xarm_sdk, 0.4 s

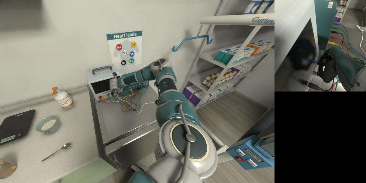R 573 -440 886, 57 3 -82, -45 -83 -35, 0, tips 14 35 106, 19 55 109, 7 45 63, -11 43 56, -22 42 51. Base. Head -53 44. Camera 100 -70 1470, 43 -57 -70, -80 -60 0
arm.set_servo_cartesian([573.1, -439.9, 886.1, -157.1, -27.3, -39.4])
arm.set_gripper_position(0)
arm.move_thumb(14.0, 35.4, 105.8)
arm.move_index(18.6, 55.1, 108.7)
arm.move_middle(6.8, 45.0, 62.6)
arm.move_ring(-10.6, 43.3, 55.6)
arm.move_little(-22.1, 42.0, 50.6)
base.move(0.0, 0.0, 0.0)
head.move(-53.0, 44.2)

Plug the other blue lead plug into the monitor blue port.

arm.set_servo_cartesian([579.8, -443.4, 888.4, -156.9, -27.7, -39.4])
arm.set_gripper_position(3)
arm.move_thumb(19.9, 53.3, 95.8)
arm.move_index(23.6, 34.0, 91.7)
arm.move_ring(-10.8, 43.6, 55.4)
arm.move_little(-21.6, 42.0, 50.6)
